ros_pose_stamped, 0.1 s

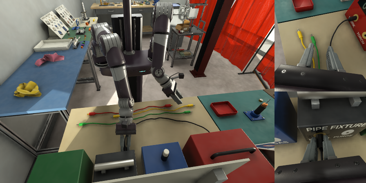R 613 -84 919, 73 -12 -68, 1 -98 18, 19. L 396 256 989, 32 60 -73, 89 -46 0, 36. Base. Camera 881 -59 1538, -73 9 -68, 13 99 0
right_pose: {position: {x: 0.6130, y: -0.0839, z: 0.9186}, orientation: {x: 0.915, y: 0.039, z: 0.393, w: 0.080}}
right_gripper: {position: 0.0188}
left_pose: {position: {x: 0.3957, y: 0.2557, z: 0.9885}, orientation: {x: -0.796, y: -0.482, z: -0.314, w: 0.189}}
left_gripper: {position: 0.0359}
base: {forward: 0.0000, left: 0.0000, turn_left: 0.000}

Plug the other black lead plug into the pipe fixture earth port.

right_pose: {position: {x: 0.6120, y: -0.0844, z: 0.9196}, orientation: {x: 0.916, y: 0.039, z: 0.392, w: 0.080}}
right_gripper: {position: 0.0358}
left_pose: {position: {x: 0.3953, y: 0.2558, z: 0.9887}, orientation: {x: -0.796, y: -0.483, z: -0.314, w: 0.189}}
base: {forward: 0.0002, left: -0.0001, turn_left: 0.000}
